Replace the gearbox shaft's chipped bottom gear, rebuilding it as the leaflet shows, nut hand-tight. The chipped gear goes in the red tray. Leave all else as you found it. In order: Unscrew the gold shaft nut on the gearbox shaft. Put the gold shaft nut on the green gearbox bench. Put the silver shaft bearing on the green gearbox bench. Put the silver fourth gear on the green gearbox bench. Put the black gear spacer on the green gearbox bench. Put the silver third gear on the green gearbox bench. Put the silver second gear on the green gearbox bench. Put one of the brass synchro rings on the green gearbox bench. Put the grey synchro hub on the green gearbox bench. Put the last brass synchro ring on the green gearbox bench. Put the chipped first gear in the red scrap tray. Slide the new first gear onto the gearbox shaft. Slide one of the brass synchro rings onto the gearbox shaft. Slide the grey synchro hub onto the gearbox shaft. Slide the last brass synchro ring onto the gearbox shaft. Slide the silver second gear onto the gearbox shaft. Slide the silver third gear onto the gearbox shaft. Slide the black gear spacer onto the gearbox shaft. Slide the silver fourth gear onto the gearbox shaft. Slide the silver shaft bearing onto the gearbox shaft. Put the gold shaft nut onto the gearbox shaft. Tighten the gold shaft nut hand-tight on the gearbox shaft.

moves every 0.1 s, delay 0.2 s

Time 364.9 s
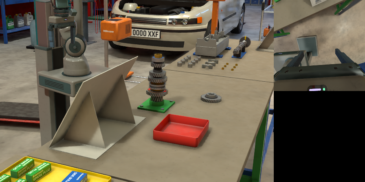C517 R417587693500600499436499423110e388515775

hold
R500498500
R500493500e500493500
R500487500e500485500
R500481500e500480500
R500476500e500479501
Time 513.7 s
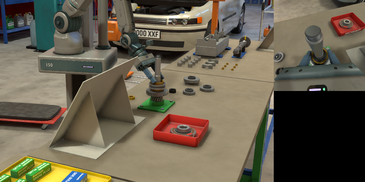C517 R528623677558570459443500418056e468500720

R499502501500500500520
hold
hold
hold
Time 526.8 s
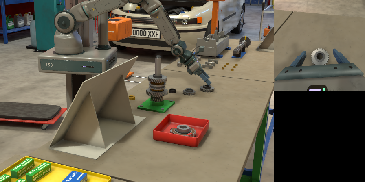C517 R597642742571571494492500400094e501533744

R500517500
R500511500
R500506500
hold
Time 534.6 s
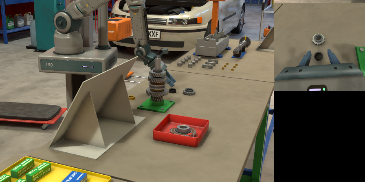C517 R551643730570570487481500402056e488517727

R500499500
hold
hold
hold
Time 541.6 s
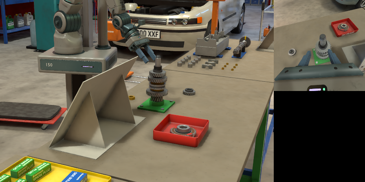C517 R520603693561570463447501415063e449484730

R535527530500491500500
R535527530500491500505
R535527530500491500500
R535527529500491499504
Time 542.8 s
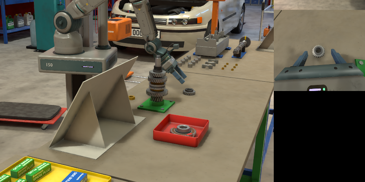C517 R567638727569571485480500402081e490518730

hold
hold
R500499500
hold
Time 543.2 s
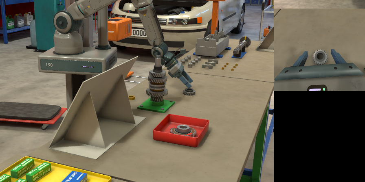C517 R571641726569571486480501402081e491521729

R500503500
R500508500
R500514500
R501518499499500499500
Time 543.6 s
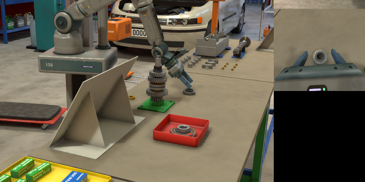C517 R572641726569571486480501402081e492522729

R501518499
R500514500
R500508500
hold
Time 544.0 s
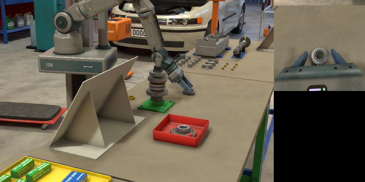C517 R572649726570570486480500402081e495529728

hold
R499500500
hold
R499500500500500501468
hold
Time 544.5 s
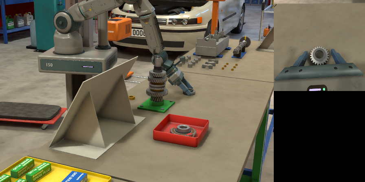C517 R572651726570570486480500402081e495530728

hold
hold
R500495500
R500488500
R497476496500500499500
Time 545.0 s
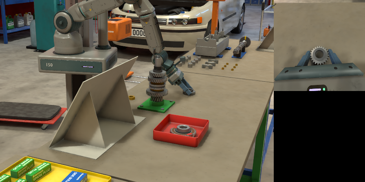C517 R572650726569571486480500402062e495529728

R492465490
R485458483500501500500
R480456479500502500500
R478457476500502500500
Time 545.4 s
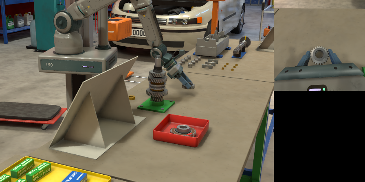C517 R568637722569571485480500402062e488517727

R478457475500502500500
R477457474500503500500
R477457474500504499500
R477458475500505499500
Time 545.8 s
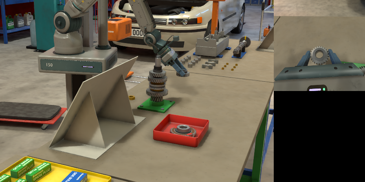C517 R558619711569571483476500403062e473502724

R477458474500506500500
R478457474500508500500
R478457474500509500500
R476460473500510500500
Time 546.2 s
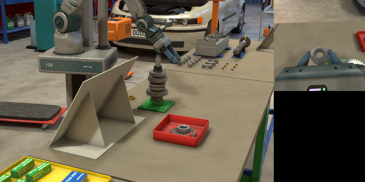C517 R549603702567571478469500405062e461492725

R473465470500511500500
R471476467500512500500
R469490465499512500500
R473501469499510500500
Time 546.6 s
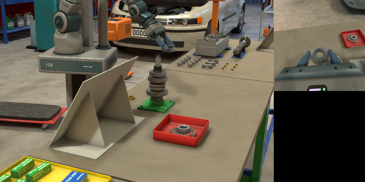C517 R537586688562571466452500412062e445482734

R481505478500507500500
R489504488500504500500
R495502496
hold
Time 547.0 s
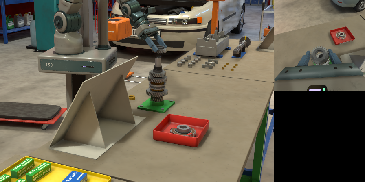C517 R528588678558571459443500418062e444481733

hold
R500505500
R499512500
R499521500
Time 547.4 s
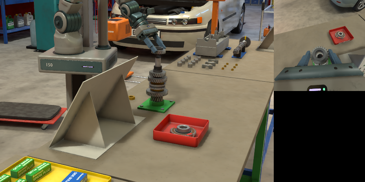C517 R527589678558571459443500418062e444482732

R500526501
R500524500
R499518500
R499512500
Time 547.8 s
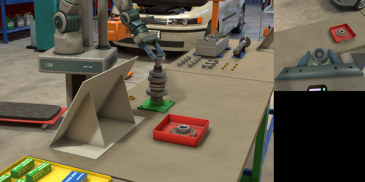C517 R528599677558571459443500418062e449486726

R500509500
R500505501
hold
hold
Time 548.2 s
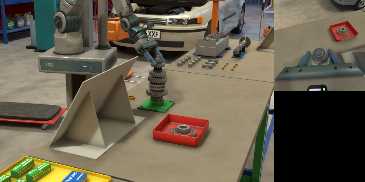C517 R528603677558570459443500418062e452488724

R500502500500500500519
hold
hold
hold
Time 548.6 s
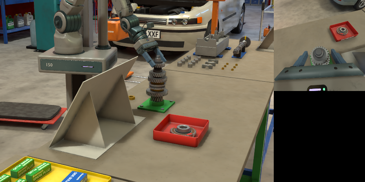C517 R528604677558570459443500418081e452488723

R496499503
R491498506
R483496512
R474495519
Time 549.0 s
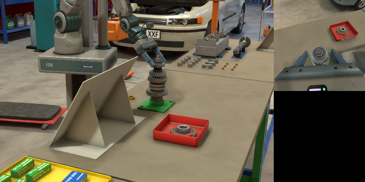C517 R526603679558570459443500418081e451487724

R473501527500498500500
R478514533500496500500
R490526535500494500497
R502535533500493500500
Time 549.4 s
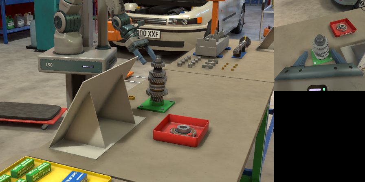C517 R517603688559570460444500417081e446484728

R509539530500493500500
R511540529500493500500e541529487
R512539529500492500497
R512539530500492500500
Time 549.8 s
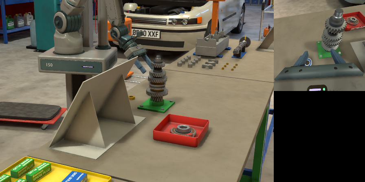C517 R519621703563570467454500411078e461494721

R511538528500493500500
R510535526500493500500
R507529521500494500500
R505520515500496500500
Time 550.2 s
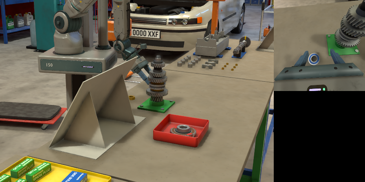C517 R524637715566570474465500407075e477510718

R503511509
R501505504
hold
hold
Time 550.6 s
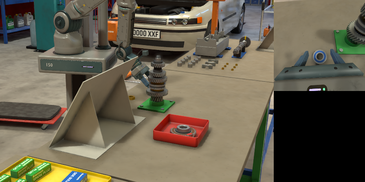C517 R526643720567570477468499405075e483516718

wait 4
R500499499
hold
hold
hold
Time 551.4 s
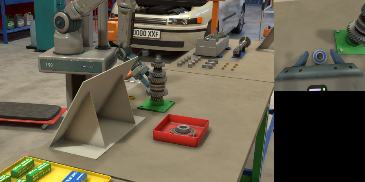C517 R526643720567570477468500405075e482516717

R500505500
R500510501501499500500
R500513501
R500514500
